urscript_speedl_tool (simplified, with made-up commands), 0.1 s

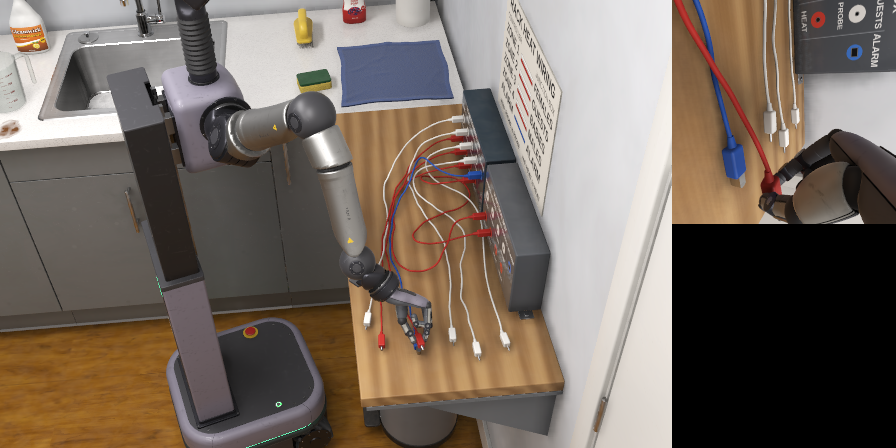R 98 1280 1048, 13 82 -56, 98 0 22, 1, tips 12 30 104, 13 50 106, 6 37 56, -8 34 50. Base. Camera 1328, -4 68 73, 100 5 0

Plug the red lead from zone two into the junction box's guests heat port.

speedl(in_tool([0.055, 0.102, -0.070, -0.54, -0.01, -0.75]), a=5)
rq_move(255)
set_thumb([0.000, 0.000, 0.000])
set_index([0.000, 0.000, 0.000])
set_middle([0.000, 0.000, 0.000])
set_ring([0.000, 0.000, 0.000])
set_base([0.000, 0.000, 0.00])
